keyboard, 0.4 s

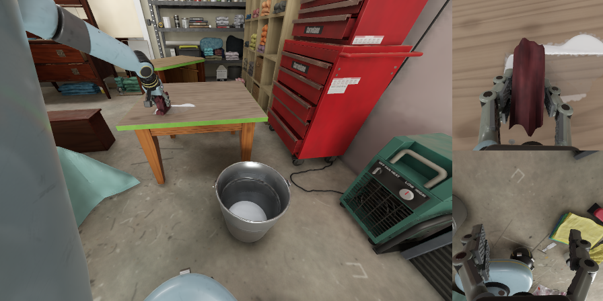R 547 280 108, -2 100 -3, 69 0 -72, 104. L -312 288 725, -6 83 56, 100 9 -3, 36. Head 46 39. Camera 785, 0 63 78, 100 0 0

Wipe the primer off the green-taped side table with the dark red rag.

R> w1 L> a17 w11 l2 x9
